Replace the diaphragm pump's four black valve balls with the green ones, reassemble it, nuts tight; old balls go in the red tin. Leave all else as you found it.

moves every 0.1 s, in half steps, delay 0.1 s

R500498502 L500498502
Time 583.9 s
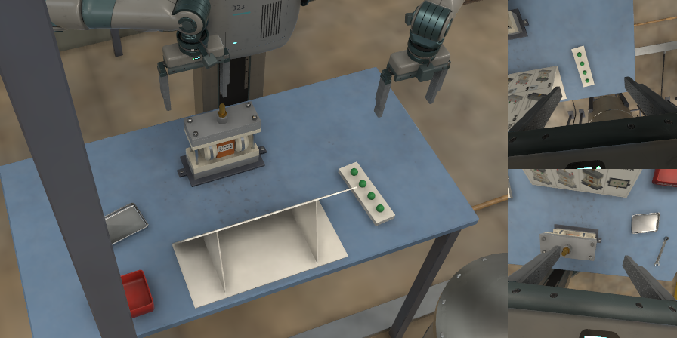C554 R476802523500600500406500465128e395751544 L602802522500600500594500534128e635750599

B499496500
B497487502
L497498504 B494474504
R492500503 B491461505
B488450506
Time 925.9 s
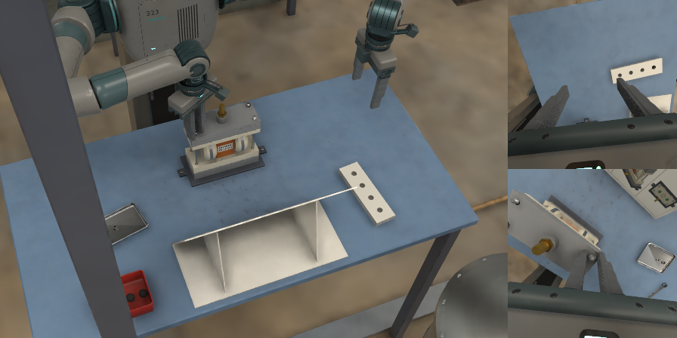C554 R475839526500600500445501416022e395782499 L586829558500600500536500407098e607785637

R498498502500446500500
hold
R498500502498494500484
hold
hold
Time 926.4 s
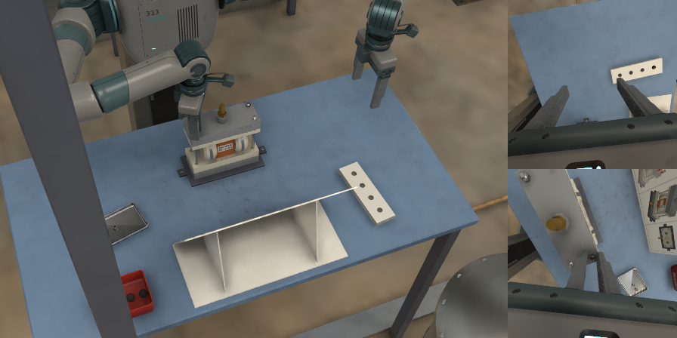C554 R475839526500600500485500401012e396785498 L586829558500600500536500407098e607785637

hold
R496500501500508500500
R496500501500548500500e497486504
R496500501500592500500
R496500501500628500500
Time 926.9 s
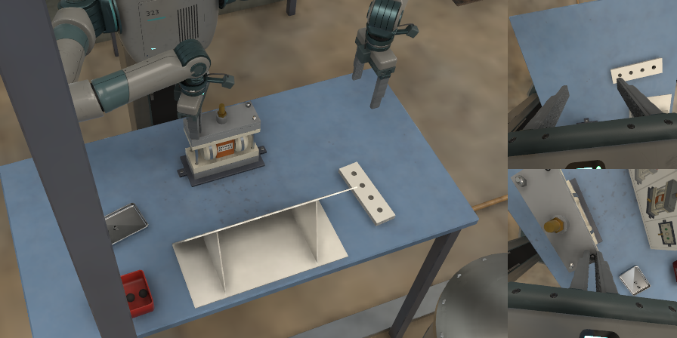C554 R475839526500600500466500406012e395783499 L586829558500600500536500407098e607785637

R496500501500642500500e493466509
R496500501500646500500
R498500502500648500500
R498500502500648500500e494464511
R498500502500648500500
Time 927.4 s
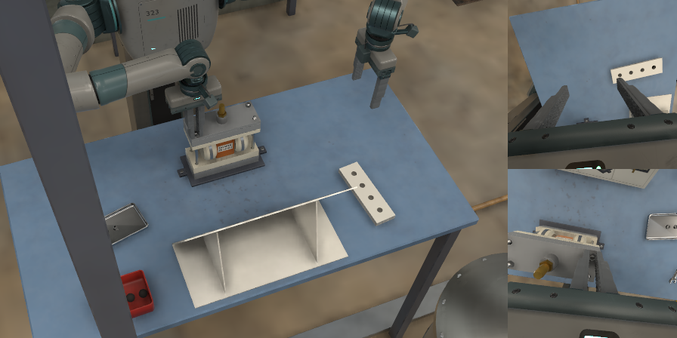C554 R475839526500600500405500469012e394777500 L586829558500600500536500407098e607785637

R498500502500648500500e496456516
R498500502498648500500
R498500502498648500500
R498500502498648500500e499456518
R498500502498648500500
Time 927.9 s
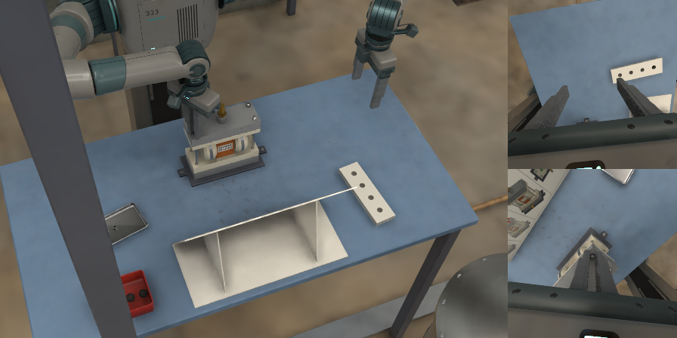C554 R474839526500600500426500567012e393769503 L586829558500600500536500407098e607785637

R498500502498648500500
R498500500498648500500e501452524
R498500500498648500500
R498500500498648500500
R498500500498648500500e506450529
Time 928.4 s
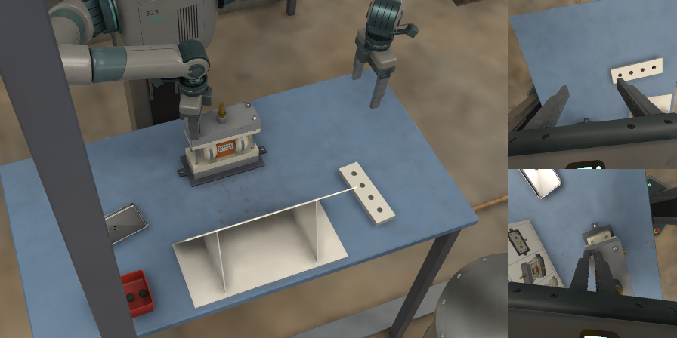C554 R474839527500600500520500598012e393759508 L586829558500600500536500407098e607785637

R498500500498648500500
R498500500498648500500
R498500500498648500500e511446536
R498498498498648500500
R498498498498648500500
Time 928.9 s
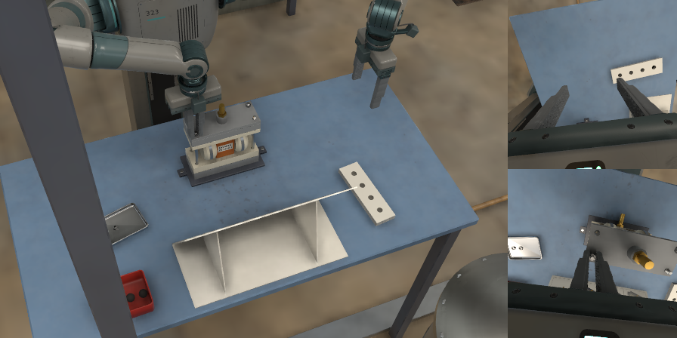C554 R475839527500600501595500532012e393749514 L586829558500600500536500407098e607785637

R498498498498648502500e521440548
R498498498498648502500
R498498498498640502500
R496498497498602502500
R496498497498560500500
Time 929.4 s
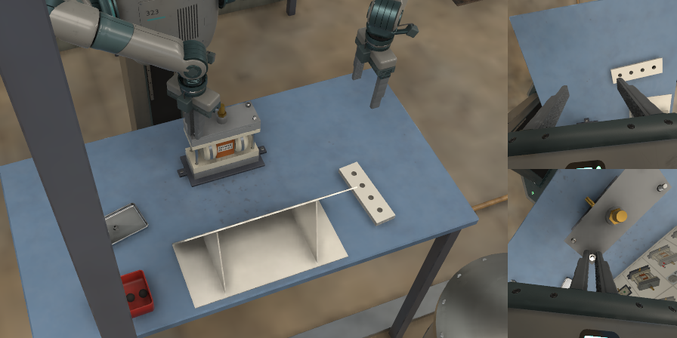C554 R475839527500600501578500437012e397737524 L586829558500600500536500407098e607785637

hold
hold
R498498500
hold
R498498500500500500510
